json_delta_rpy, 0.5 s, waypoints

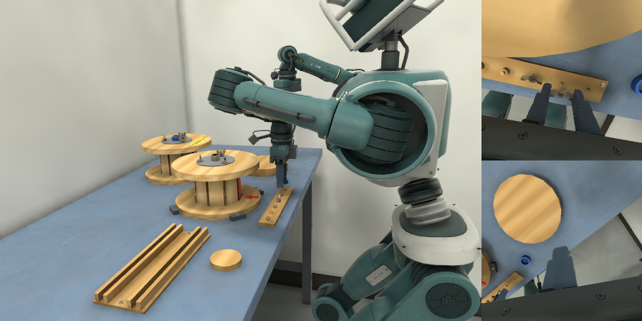R 355 -433 219, 0 0 -100, -47 -88 0, 0. L 306 -97 57, 1 0 -100, 1 -100 0, 31. Base. Camera 81 904 424, 32 -91 -28, -95 -32 -5

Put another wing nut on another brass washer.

{"right": {"position": {"x": 0.1, "y": 0.0, "z": 0.0}}, "left": {"position": {"x": 33.3, "y": 13.2, "z": 84.5}, "rotation": {"roll": -0.4, "pitch": 0.3, "yaw": 28.8}, "grip": 0.00}}
